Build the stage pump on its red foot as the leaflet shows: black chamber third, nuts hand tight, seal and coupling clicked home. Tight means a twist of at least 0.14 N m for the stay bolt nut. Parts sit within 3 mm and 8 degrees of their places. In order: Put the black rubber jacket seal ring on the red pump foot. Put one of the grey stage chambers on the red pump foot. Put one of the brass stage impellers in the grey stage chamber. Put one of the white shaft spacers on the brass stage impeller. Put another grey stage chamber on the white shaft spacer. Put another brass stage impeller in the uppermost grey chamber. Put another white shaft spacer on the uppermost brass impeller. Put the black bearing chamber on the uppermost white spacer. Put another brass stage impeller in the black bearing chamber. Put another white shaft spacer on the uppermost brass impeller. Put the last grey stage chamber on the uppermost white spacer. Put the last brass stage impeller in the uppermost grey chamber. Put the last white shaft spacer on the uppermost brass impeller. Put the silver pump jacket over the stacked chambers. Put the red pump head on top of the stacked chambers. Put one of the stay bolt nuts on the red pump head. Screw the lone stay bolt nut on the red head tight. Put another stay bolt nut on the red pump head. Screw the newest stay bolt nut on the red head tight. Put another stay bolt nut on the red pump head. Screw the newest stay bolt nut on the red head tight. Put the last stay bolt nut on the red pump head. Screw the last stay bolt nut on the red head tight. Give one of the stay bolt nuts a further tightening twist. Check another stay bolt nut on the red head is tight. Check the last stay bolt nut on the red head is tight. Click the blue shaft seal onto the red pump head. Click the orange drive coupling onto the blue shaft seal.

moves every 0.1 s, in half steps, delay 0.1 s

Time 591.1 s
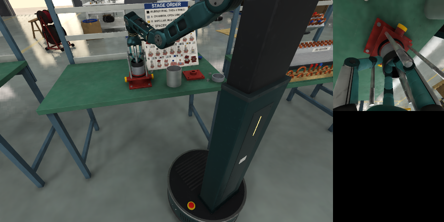C537 R450596522504597477518477404009t500473648i505503652m495503652e498551474

Rt500495503
Rt500497502
Rt500498501
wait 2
R501490494
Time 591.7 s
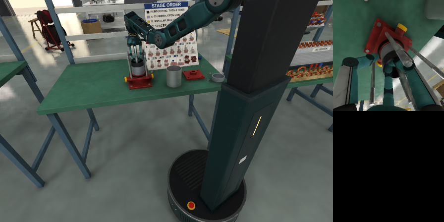C537 R450596522504597478518477404014t500465652i505503652m495503652e498551474

R502476488
R502446490
R501414496
R500390502
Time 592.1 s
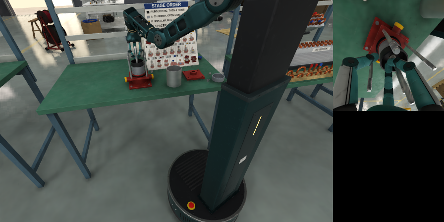C537 R451588521503597478518478404014t500465652i505503652m495503652e497551473

R500388502
R500410500
R500442500
R500472500
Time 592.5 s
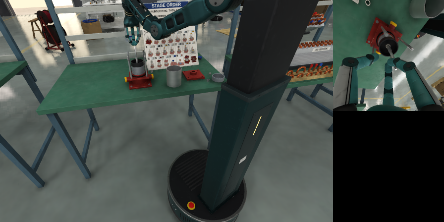C537 R451568521503597478518478404014t500465652i505503652m495503652e493541477

hold
hold
hold
Ri486492489m514492489
Ri503502498m497502498
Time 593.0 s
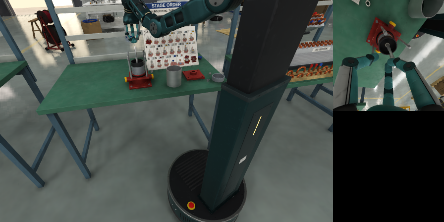C537 R451565521504597478518477404015t500465652i505503652m495503652e493539478

Rt500497500i513507500m484510500
Rt500491500i517510501m479512502
Rt500486500i518510502m482510502
Rt500484500i521512501m482511501
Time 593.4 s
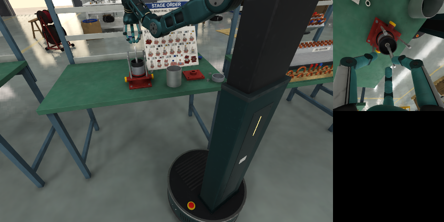C537 R450565521504597478518477404041t500459652i518510651m479512652e493539478

Rt500483500i520512501m483510500
Rt500484500i520511500m482510500
Rt500481500i517510500m484509500
Rt500482500i516509500m484509500
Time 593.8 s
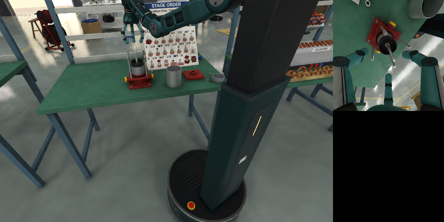C537 R451566521504597478518477404090t500437652i542524653m458524653e493539478

Rt500483500i515509500m485509500
Rt500491501i515509500m485509500
Rt500495501i515509500m487508500
Rt500498500i514508499m487507499
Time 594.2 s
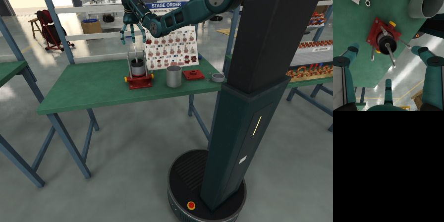C537 R451566521504597478518477404133t500418653i561535653m439535653e493539478

Rt500497499m491505499
hold
Rm498501500
R502500500500502500500t500506500i497498500m503498500
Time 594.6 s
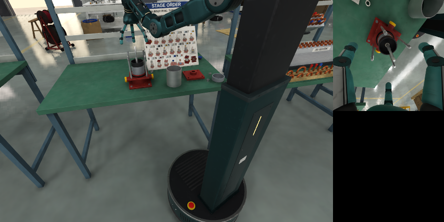C537 R451566521504597478518477404148t500415652i573542652m428542652e493539478

R509502506500510498500t500512500i492495500m508495500
R521508516500522498500t500512500i489494500m510494500
R539522530500540500500t500509500i490494500m510494500
R555536543502560500500t500506500i490494500m510494500
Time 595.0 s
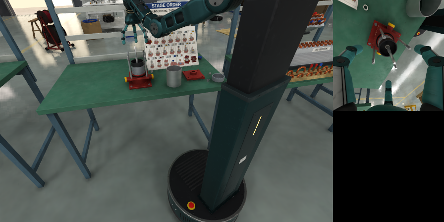C537 R453567523502597477507477403129t500427653i563536652m437536653e494539478

R569548556504576501500t500505500i489494500m510494500
R580554562504584501500t500505500i489494500m510494500
R585558565504588501500t500507500i489494500m510494500
R585558565504588503500t500508500i489494500m510494500
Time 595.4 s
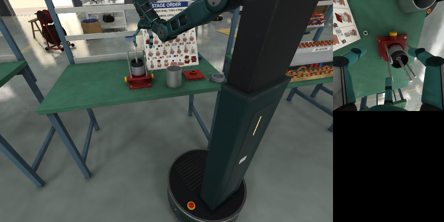C537 R468577535489598482454479414104t500435653i550529652m450529652e502545482

R589560566501588504500t500509500i490494500m510494500
R592560564501588506500t500509500i490494500m510494500
R596560561501588506500t500509500i495497500m510494500
R599558558499588508500t500508500i496498500m504497500
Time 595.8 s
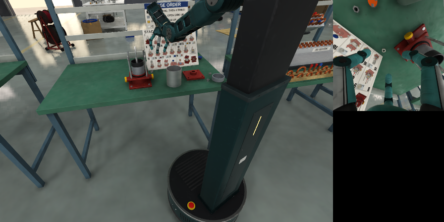C537 R487590548477597494412477459078t500446653i538522652m462522653e513548488

R602556552498588510500t500511500i496498500m504498500
R605552548498590510500t500508500i499500500m501500500
R606548541496588511500t500505499i492495498m509495498
R607542537495588513500t500502500i499499500m501499500
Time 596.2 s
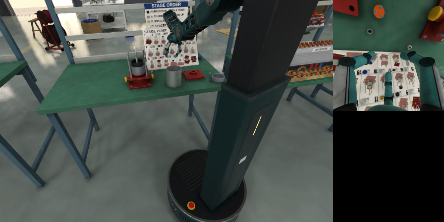C537 R509602559471595509407470521064t500458653i535520652m466520653e526548494

R608538531495588513500t500505499i496498499m504498499
R609534525495588513500t500512498i490494497m510494497
R608526519493588515500t500502500i502501501m497502501
R610522513493588515500
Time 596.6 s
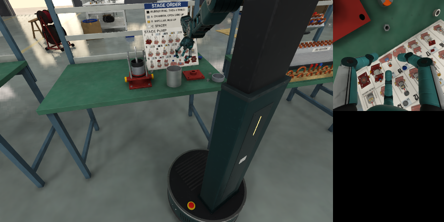C537 R532610565473593524442464573046t500466651i526515650m475515650e541547498

R610514509493586517500m493504502
R609512503491586517500
R610504499491586517500
R611500493488586518500
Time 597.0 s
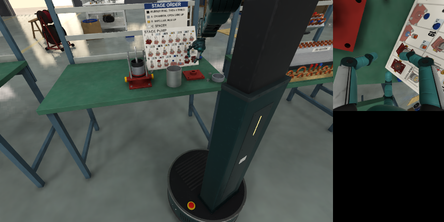C537 R555613567481592534502465594059t500462652i533519653m467519653e557546498

R614496487488586520500
R615488485488586520500
R616484479488586520500
R619480476486586520500
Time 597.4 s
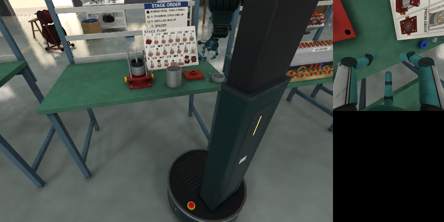C537 R580611564490593536562478576059t500462652i533519653m467519653e573547495

R620476470486584520500
R622470466488584518500
R624468460488584518500
R624464458488584518500
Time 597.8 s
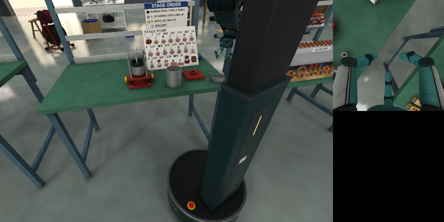C537 R605606557497595531596494526059t500462652i533519653m467519653e588547488

R622460456489584516500
R619460453491582517500
R616458449493580517500
R616456447493580515500
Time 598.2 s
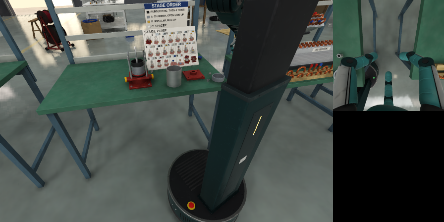C537 R631597546501597524594507466059t500462652i533519653m467519653e600546480

R614454444493580515500
R613452442495582513500
R611452440498582512500
R609452439500580512500
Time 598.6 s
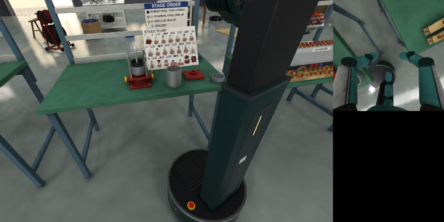C537 R655588534503598519557514419059t500462652i533519653m467519653e610543471

R610450437500580512500
R606452437502580513500
R594458443502574511500
R578464454500562508500
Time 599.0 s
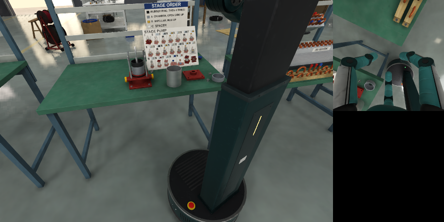C537 R678577520504598517502517402059t500462652i533519653m467519653e619538463

R555472468501544504500
R532482480500528502500
R516494491500514500500
R505498497
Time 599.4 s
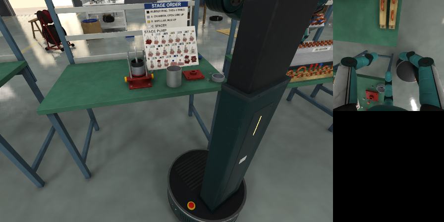C537 R688572514505599516472517405059t500462652i533519653m467519653e623533459

hold
hold
hold
R500490502e500490500
R500474500e500474500
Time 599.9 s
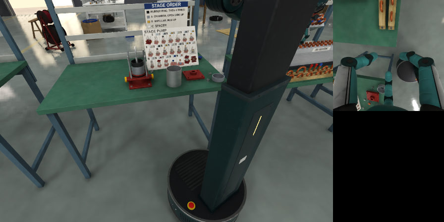C537 R689572514505598517472517406059t500462652i533519653m467519653e623533459

R500456500e500460500
R498448500e500454500
R498450500e500454500
R500458500e500456500
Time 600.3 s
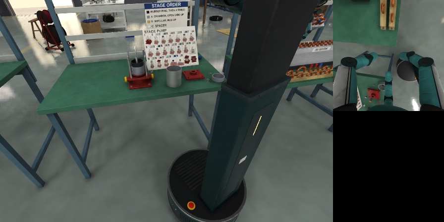C537 R688564514505598517472517406059t500462652i533519653m467519653e623526459

R500474500e498466500
hold
hold
hold
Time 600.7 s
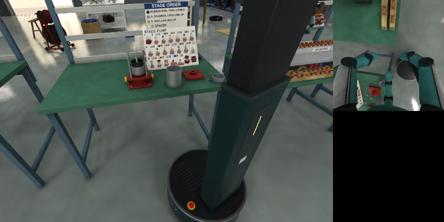C537 R689558514505598517472517406059t500462652i533519653m467519653e623519459

hold
hold
B500500502
B500500508
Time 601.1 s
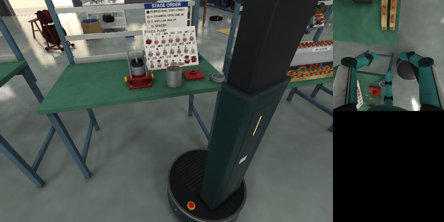C537 R688558514505598517472517406059t500462652i533519653m467519653e623520459

B500500519
B500500532
R497500504 B500500544
B500500553
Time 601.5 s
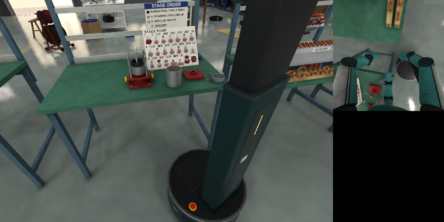C537 R681558522504598517478517404059t500462652i533519653m467519653e620519462

B500500561
R498498500 B500500568
R498498500 B500500574
B500500578
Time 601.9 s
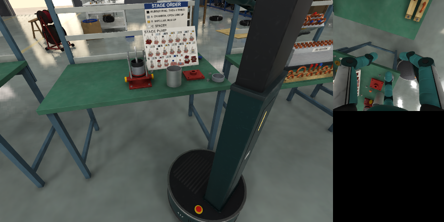C537 R657558543501598517496517402059t500462652i533519653m467519653e609519472

B500500580
R498500500 B500500581
B500500579
B500500576
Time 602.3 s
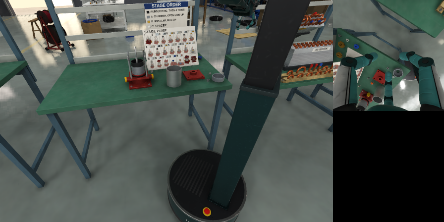C537 R623558561497598517519517403059t500462652i533519653m467519653e593520481

B500500571
B500500564
B500500557
R502500500 B500500547
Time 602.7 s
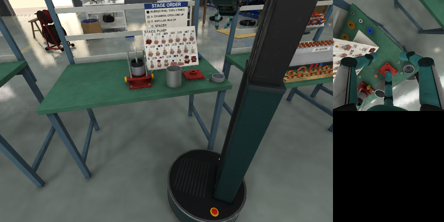C537 R590558571494599516538517409059t500462652i533519653m467519653e576520486

B500500537
R504498499 B500500525
B500500514
R504500499 B502500503
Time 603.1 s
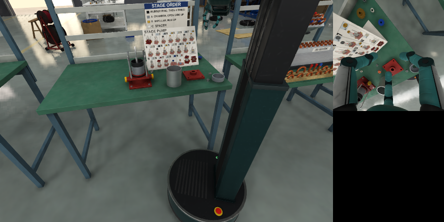C537 R574558573492599515547517414059t500462652i533519653m467519653e567519488

B508500497
B516500493
B525500490
B534500487
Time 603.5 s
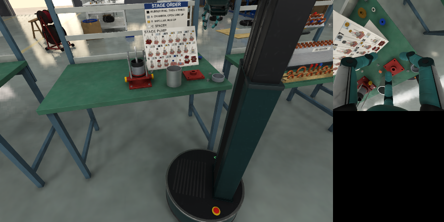C537 R572558574492598515546518413059t500462652i533519653m467519653e564519488

B542499484
B549499482
B555499481
B561499480
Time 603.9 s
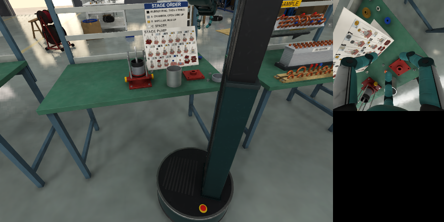C537 R562558577493598516542517411059t500462652i533519653m467519653e552519492

B566499476
R498500502 B569498475
B571498474
B572498475
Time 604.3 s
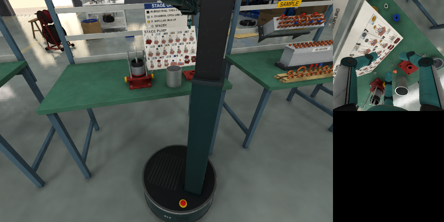C537 R547558584494598516536517408059t500462652i533519653m467519653e531519499

B572498476
B571498476
B569499477
B566499478
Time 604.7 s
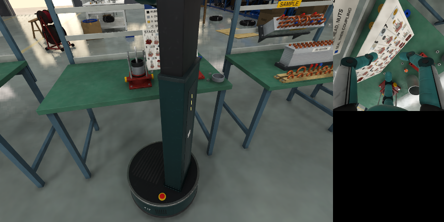C537 R530558592495598517529517406059t500462652i533519653m467519653e509519509

B562499477
B556499478
B549499482
R502500498 B543499485
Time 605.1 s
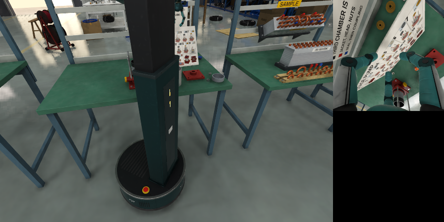C537 R517558600496599517523517404059t500462652i533519653m467519653e490519519

B535499488
B527499491
B518500495
B510500498
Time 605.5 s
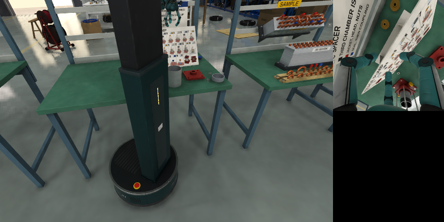C537 R510558605497599517520517403059t500462652i533519653m467519653e479519525

hold
hold
hold
hold
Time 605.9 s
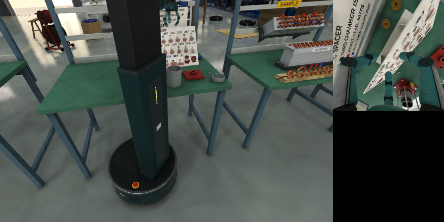C537 R510558605497598517520517403059t500462652i533519653m467519653e477519526

hold
R496502499
R493512497
R487524493500498500500
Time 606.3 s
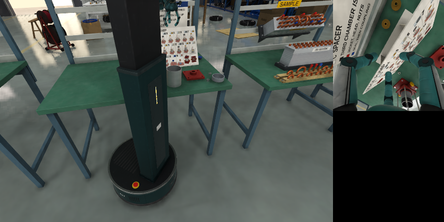C537 R510559605497598517520517403059t500462652i533519653m467519653e477520526

R485536493
R487540495500498500500
R492536499
R496530499
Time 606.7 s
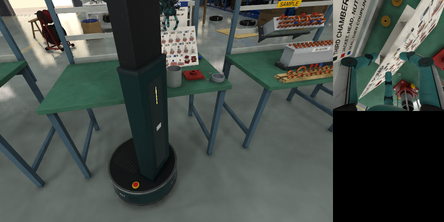C537 R507566604497598517521517404059t500462652i533519653m467519653e475526525

R500518500
hold
hold
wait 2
Rt500503500i497498500m503498500
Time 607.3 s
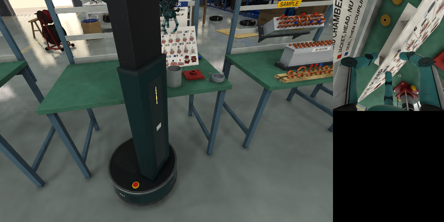C537 R507569604497598517521517404059t500462652i533519653m467519653e475527524

Rt500505500i495497500m505497500
hold
Rt500505500i495497500m505497500
Rt500505500i495497500m505497500
Rt500505500i495497500m505497500
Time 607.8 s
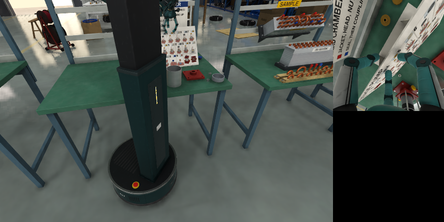C537 R507569604497598517521517404048t500468652i528516653m473516653e475527524

Rt500505500i495497500m505497500
Rt500505500i495497500m505497500
Rt500505500i495497500m505497500
Rt500505500i495497500m505497500
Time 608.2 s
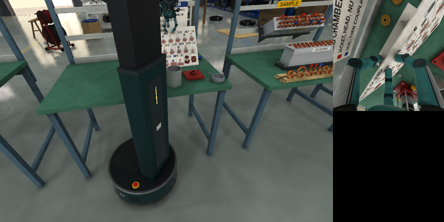C537 R507569604497598517521517404034t500474652i522513653m479512653e475527524

Rt500505500i495497500m505497500
Rt500505500i495497499m505497499
Rt500505500i495497499m505497499
Rt500499500i495497500m505497500
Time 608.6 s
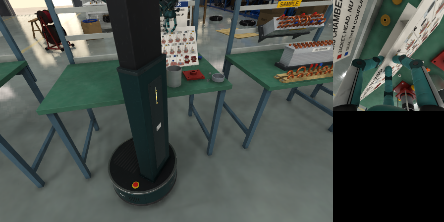C537 R507569604497598517521517404021t500480652i516509653m484509653e475527524

Rt500499500i495497500
Ri495497499m505497499
Ri494497499m506497499
Ri494497499m505497499
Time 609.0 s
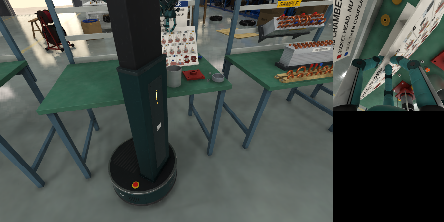C537 R507569604497599517521517404016t500479653i512507653m488507653e475527524

Rm505497500
Rt500502499i495497500m505497500
Rt500505498i497498498m503498498
Rt500509496i493496495m508496494
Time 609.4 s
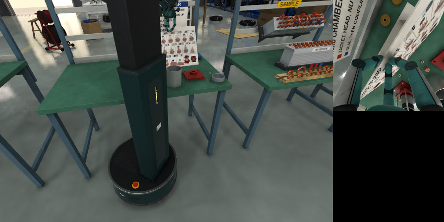C537 R507569604497599517521517404011t500477654i508505653m492505654e475527524

Rt500514494i488493491m512493491
Rt500514494i487492491m513492491
hold
R500500500
hold
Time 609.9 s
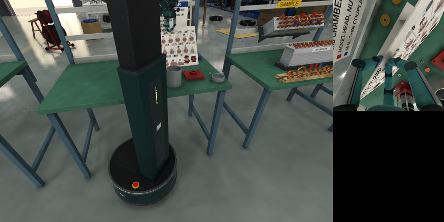C537 R507569604497599516521517404007t500479653i506503651m494504651e475527525

hold
R486500497
R471500492
R455502489
R449500488
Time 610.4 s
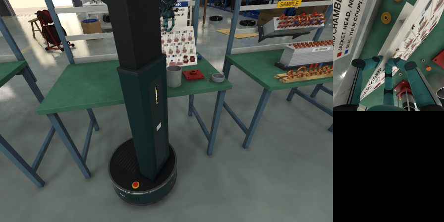C537 R503569603497599516521517404007t500479653i506503651m494503651e473530524

R445500488
R447500488
R447502488
R447500488
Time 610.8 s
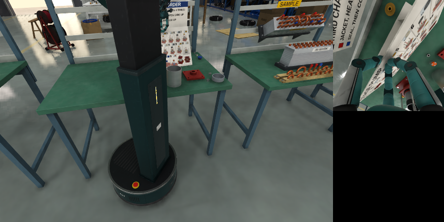C537 R492569601497599516521517404006t500479653i505503651m494503651e467539522

R447500488
R447500488
R447502488
R447500488
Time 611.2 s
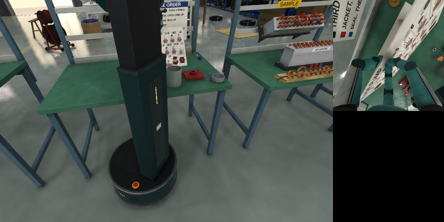C537 R481569598497599516521517404006t500479653i505503651m494503651e461545520

R445500488
R447502488
R447502488
R448500486
